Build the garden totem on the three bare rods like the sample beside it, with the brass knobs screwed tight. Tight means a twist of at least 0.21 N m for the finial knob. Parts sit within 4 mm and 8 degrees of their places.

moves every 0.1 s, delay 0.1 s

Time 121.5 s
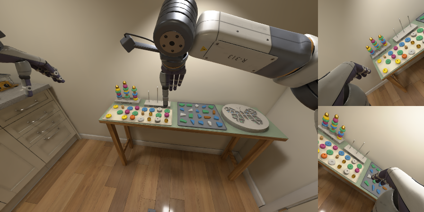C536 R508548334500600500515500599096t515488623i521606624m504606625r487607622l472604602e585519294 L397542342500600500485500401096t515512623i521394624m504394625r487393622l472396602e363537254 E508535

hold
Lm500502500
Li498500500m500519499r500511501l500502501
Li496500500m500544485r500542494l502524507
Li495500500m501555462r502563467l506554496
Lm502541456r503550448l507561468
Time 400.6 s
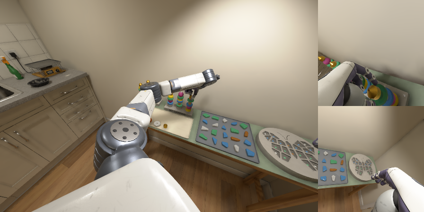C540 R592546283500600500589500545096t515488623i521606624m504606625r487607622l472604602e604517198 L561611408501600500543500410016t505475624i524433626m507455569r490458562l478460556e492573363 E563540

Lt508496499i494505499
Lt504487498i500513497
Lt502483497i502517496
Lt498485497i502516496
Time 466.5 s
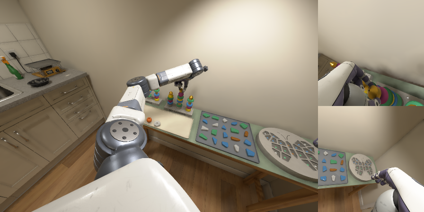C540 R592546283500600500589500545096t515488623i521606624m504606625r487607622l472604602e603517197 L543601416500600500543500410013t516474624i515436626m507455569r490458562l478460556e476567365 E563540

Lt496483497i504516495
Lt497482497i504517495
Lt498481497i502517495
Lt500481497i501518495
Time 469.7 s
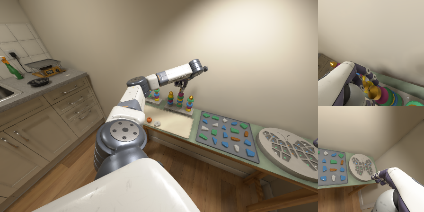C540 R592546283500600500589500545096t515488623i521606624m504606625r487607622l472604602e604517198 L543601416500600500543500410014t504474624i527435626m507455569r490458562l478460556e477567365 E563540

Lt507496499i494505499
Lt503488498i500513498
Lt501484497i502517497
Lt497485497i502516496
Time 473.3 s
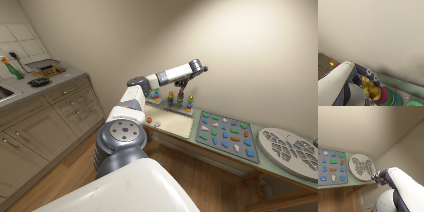C540 R592546283500600500589500545096t515488623i521606624m504606625r487607622l472604602e603517198 L543601416500600500543500410006t499469624i532440626m507455569r490458562l478460556e477567365 E563540

Lt514508500i487492500
Lt517507500i484494500
Lt513502499i489499499
Lt507494499i496507499
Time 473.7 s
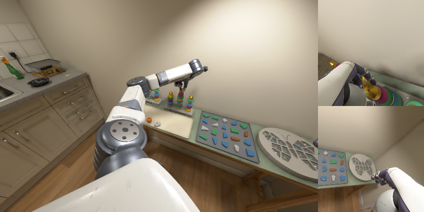C540 R592546283500600500589500545096t515488623i521606624m504606625r487607622l472604602e603517198 L543601416500600500543500410018t511477624i520432626m507455569r490458562l478460556e477567365 E563540

Lt502486497i501515497
Lt500483497i502517497
Lt497485497i502516496
Lt496485496i503516495
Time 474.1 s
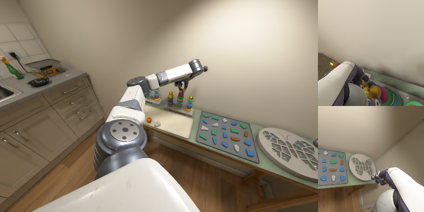C540 R592546283500600500589500545096t515488623i521606624m504606625r487607622l472604602e604517198 L543601416500600500543500410014t517474624i515435626m507455569r490458562l478460556e477567365 E563540

Lt496485496i504516495
Lt496484496i504516495
Lt497483496i504517494
Lt497482497i503517495
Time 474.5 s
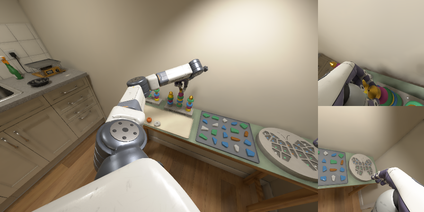C540 R592546283500600500589500545096t515488623i521606624m504606625r487607622l472604602e603517197 L543601416500600500543500410013t512473624i519436626m507455569r490458562l478460556e477567365 E563540

Lt499481497i502518495
Lt501481497
Lt503482497i498517495
Lt496498500i504502500
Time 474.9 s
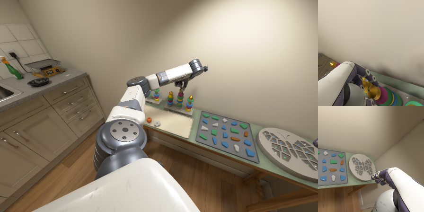C540 R592546283500600500589500545096t515488623i521606624m504606625r487607622l472604602e603517198 L543601416500600500543500410007t504469624i527439626m507455569r490458562l478460556e477567365 E563540

Lt495501500i505499500
Lt497503500i503497500
Lt502506500i497494500
Lt510508500i489492500
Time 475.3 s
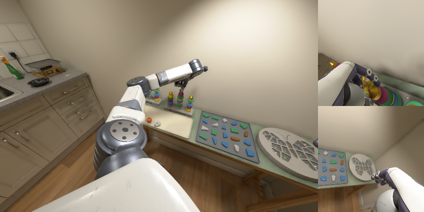C540 R592546283500600500589500545096t515488623i521606624m504606625r487607622l472604602e604517198 L543601416500600500543500410007t499469624i533440626m507455569r490458562l478460556e477567365 E563540

Lt516508500i484493500
Lt515504499i486497499
Lt509497499i493504499
Lt504489498i499512498
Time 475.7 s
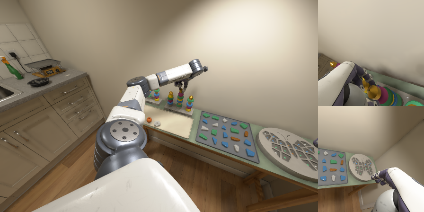C540 R592546283500600500589500545096t515488623i521606624m504606625r487607622l472604602e603517198 L543601416500600500543500410019t514478624i517432626m507455569r490458562l478460556e477567365 E563540

Lt501484497i502516496
Lt498485497i503516496
Lt497485497
Lt496485496
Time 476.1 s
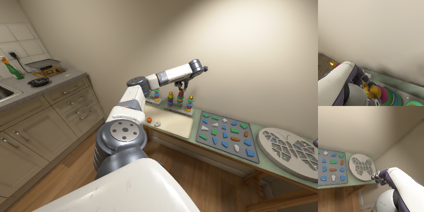C540 R592546283500600500589500545096t515488623i521606624m504606625r487607622l472604602e604517198 L543601416500600500543500410014t517474624i515435626m507455569r490458562l478460556e477567365 E563540

Lt497484496i504516495
Lt497483496i505517494
Lt498482497
Lt499481497i502517495
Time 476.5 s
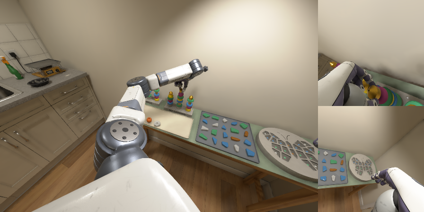C540 R592546283500600500589500545096t515488623i521606624m504606625r487607622l472604602e603517198 L543601416500600500543500410012t510473624i520436626m507455569r490458562l478460556e477567365 E563540

Lt501481497i500517495
Li499518495
Lt497497500i504504500
Lt495501500i504500500
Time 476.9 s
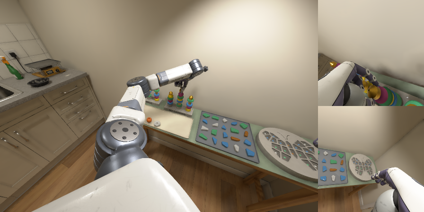C540 R592546283500600500589500545096t515488623i521606624m504606625r487607622l472604602e603517198 L543601416500600500543500410006t503468624i528440626m507455569r490458562l478460556e477567365 E563540

Lt496502500i504498500
Lt500504500i500496500
Lt508507500i493493500
Lt515508500i486492500
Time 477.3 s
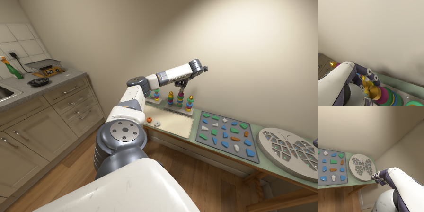C540 R592546283500600500589500545096t515488623i521606624m504606625r487607622l472604602e604517197 L543601416500600500543500410008t499470624i533439626m507455569r490458562l478460556e477567365 E563540

Lt516506500i484494500
Lt511501499i490500499
Lt505492498i496509498
Lt502485497i501516497
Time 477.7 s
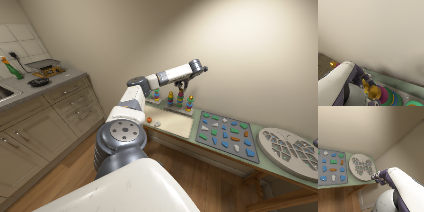C540 R592546283500600500589500545096t515488623i521606624m504606625r487607622l472604602e603517198 L543601416500600500543500410019t516477624i516431626m507455569r490458562l478460556e477567365 E563540

Lt501484497i502517496
Lt497485497
Li503516495
Lt496484496i505516495
Lt496483496
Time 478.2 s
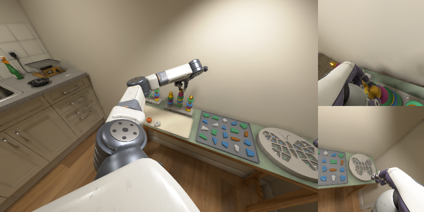C540 R592546283500600500589500545096t515488623i521606624m504606625r487607622l472604602e603517198 L543601416500600500543500410014t516474624i515435626m507455569r490458562l478460556e477567365 E563540

Lt496482497i505517495
Lt498482497i503517495
Lt500481497i502518495
Lt502481497i499518495
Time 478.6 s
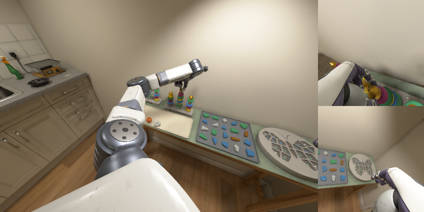C540 R592546283500600500589500545096t515488623i521606624m504606625r487607622l472604602e603517198 L543601416500600500543500410010t507471624i524437626m507455569r490458562l478460556e477567365 E563540

hold
Lt496500500i502501500
Lt495503500i503498500
Lt497504500i502496500
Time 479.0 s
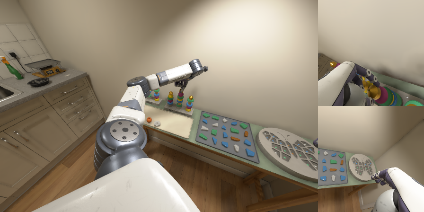C540 R592546283500600500589500545096t515488623i521606624m504606625r487607622l472604602e603517198 L543601416500600500543500410004t501467624i530441626m507455569r490458562l478460556e477567365 E563540

Lt504507500i496494500
Lt513508500i489492500
Lt517507500i484493500
Lt514503500i488498500
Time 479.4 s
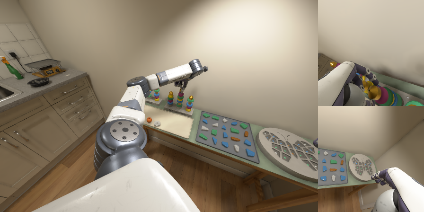C540 R592546283500600500589500545096t515488623i521606624m504606625r487607622l472604602e604517198 L543601416500600500543500410014t504474624i527435626m507455569r490458562l478460556e477567365 E563540

Lt507495499i494505499
Lt503487497i500514497
Lt501483497i502517496
Lt497485497i502516496
